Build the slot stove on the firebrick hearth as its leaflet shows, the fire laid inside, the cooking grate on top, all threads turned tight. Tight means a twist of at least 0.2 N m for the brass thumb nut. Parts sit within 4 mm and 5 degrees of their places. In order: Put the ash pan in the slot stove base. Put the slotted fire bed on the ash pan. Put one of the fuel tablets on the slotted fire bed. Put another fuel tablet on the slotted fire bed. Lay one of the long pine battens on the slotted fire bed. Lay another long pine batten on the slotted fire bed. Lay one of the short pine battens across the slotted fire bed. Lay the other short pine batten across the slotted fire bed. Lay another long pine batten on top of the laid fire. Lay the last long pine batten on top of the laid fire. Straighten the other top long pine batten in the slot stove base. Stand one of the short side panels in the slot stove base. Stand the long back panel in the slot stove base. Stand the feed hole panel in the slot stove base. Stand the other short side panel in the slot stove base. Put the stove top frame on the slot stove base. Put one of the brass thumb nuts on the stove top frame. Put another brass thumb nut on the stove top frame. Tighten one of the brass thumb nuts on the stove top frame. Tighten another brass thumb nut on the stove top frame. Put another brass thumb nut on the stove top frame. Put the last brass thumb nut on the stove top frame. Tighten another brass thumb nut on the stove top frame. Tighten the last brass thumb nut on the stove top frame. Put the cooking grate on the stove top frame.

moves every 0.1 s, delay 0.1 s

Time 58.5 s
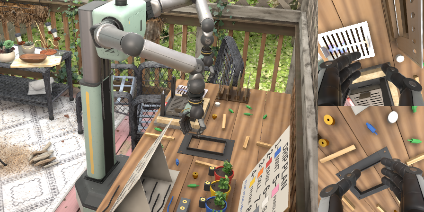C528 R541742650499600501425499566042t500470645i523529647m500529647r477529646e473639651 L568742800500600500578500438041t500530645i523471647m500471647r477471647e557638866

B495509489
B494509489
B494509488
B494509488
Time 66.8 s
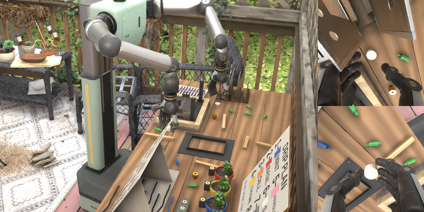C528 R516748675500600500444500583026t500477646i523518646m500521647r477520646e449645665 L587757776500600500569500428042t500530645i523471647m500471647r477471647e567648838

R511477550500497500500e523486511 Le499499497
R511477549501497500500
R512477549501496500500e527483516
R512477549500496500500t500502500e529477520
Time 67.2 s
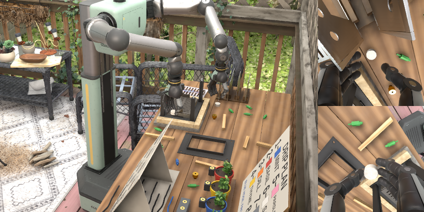C528 R521738696500600500440500580026t500477645i523519646m500521647r477521646e457640669 L587757776500600500569500428042t500530645i523471647m500471647r477471647e567647838

R511477549500497500500t500503500r500499500e528481521
R511477550500497500500i500499500m500497500e527483522
R511477550501496500500e528479527
R511477550501496500500t500502499e528478530
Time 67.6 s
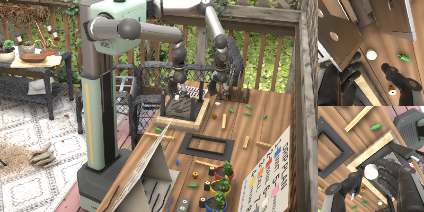C528 R527728718501600500436500577026t500478645i523518646m500522647r477521646e469631677 L587757776500600500569500428042t500530645i523471647m500471647r477471647e567647838

R511484550500496500500t500501499i500501500m500497499e529488530
R511495549500496500500i500501500r500501500e529497529
R508517538
R505536524501499500500t500501500m500498499
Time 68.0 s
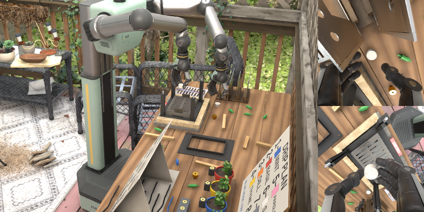C528 R532726740500600500431500573026t500478645i523519646m500521647r477521646e484626693 L587757777500600500569500428042t500530645i523471647m500471647r477471647e567647838

R502545511501499500500
R500542502
R498533500
R498522500
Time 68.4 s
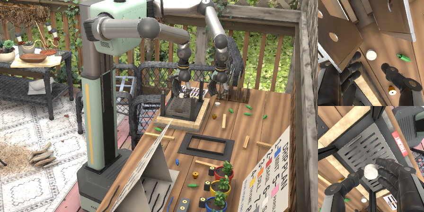C528 R533742743499600501431499572026t500477645i523519646m500521647r477521646e489635695 L587757776500600500569500428042t500530645i523471647m500471647r477471647e567647838

R498510500
hold
hold
hold
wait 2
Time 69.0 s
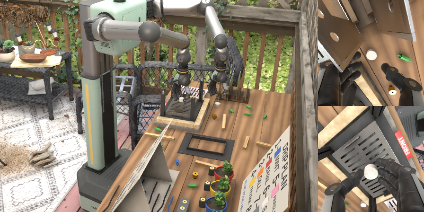C528 R533747743500600501431500572026t500477645i523519646m500521647r477521646e490639694 L587757776500600500569500428042t500530645i523471647m500471647r477471647e567647838

R499499499
hold
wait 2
R498510500 L500511500500499499500
R499519500499500500500e506510505 L501523501
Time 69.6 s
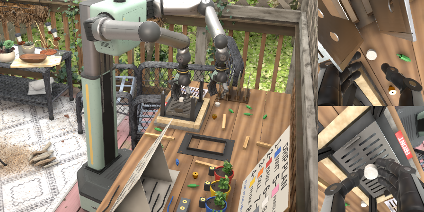C528 R533747743500600501431500572026t500477645i523519646m500521647r477521646e490639694 L587757776500600500569500428042t500530645i523471647m500471647r477471647e567647838

R499519499 L500527501
R499512499m500499500 L500524500t500498500i500502500m500502500r500501500
R498506500t500501500 L499518500t500495500i500506500m500505500r500505500
R498502501t500499500m500501500 L498512500
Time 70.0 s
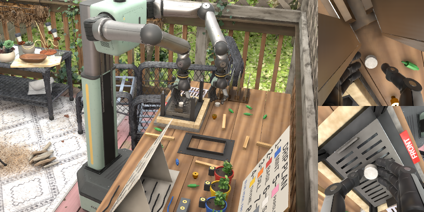C528 R533754743500600500431500572027t500477645i523519646m500521647r477521646e491643696 L588767777500600500570500429041t500530645i523471647m500471647r477472646e567654835

Ri500501500r500501500 L497507500t500495500i500506500m500505500r500504501
Rt500498500i500502500m500502500r500502500 Lt500495500i500505500m500505500r500503501
R499501500m500502500r500503500 Lt500496499i500503500m500502500r500501500
Rt500496500i500504500m500505500r500505500 Lt500488496i500508498m500506498r500506498
